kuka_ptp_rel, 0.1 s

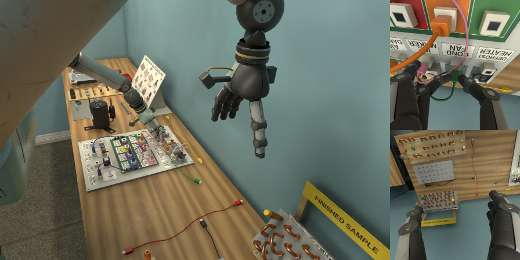R joints 141 20 -127 94 -72 46 65, 539 -148 522, 0 0 -100, 0 100 0, 126, tips 0 -75 145, 23 74 147, 0 74 147, -23 74 147. L joints 52 70 -91 63 -23 10 1, 549 615 64, 47 -5 -88, -4 100 -8, 9, tips 0 14 143, 23 -73 147, 0 -13 145, -23 -73 147. Torso joints 926. Base. Camera 262 -539 807, 34 78 -53, 92 -38 5

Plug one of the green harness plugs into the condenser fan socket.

R: PTP_REL {A1 -0.06, A2 -0.11, A3 -0.03, A4 -0.15, A5 0.01, A6 0.04, A7 -0.05}
L: PTP_REL {A1 -0.18, A2 -0.35, A3 -0.02, A4 -0.56, A5 0.16, A6 0.22, A7 -0.04}
L: GRIP(0.0)
L: SET_thumb({thumb_x 0.0, thumb_y -4.0, thumb_z -3.5})
L: SET_index({index_x 0.0, index_y -1.1, index_z -0.4})
L: SET_middle({middle_x 0.0, middle_y 5.0, middle_z -6.0})
L: SET_ring({ring_x 0.0, ring_y -1.0, ring_z -0.1})
